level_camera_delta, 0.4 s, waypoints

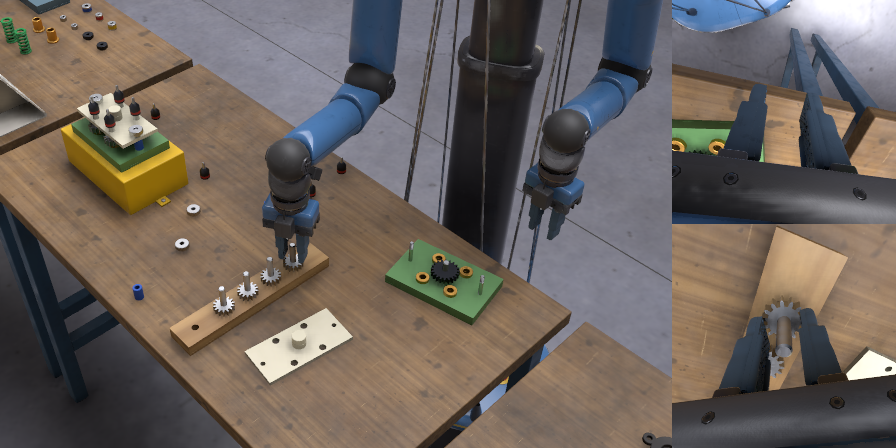R -81 1154 1159, 0 100 0, 96 0 -29, 28. L 391 1108 1182, 0 100 0, 72 0 -70, 30. Base. Camera 1215, 0 68 73, 100 0 0

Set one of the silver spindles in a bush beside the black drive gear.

R500500500500500500474 L500500500 B500500500
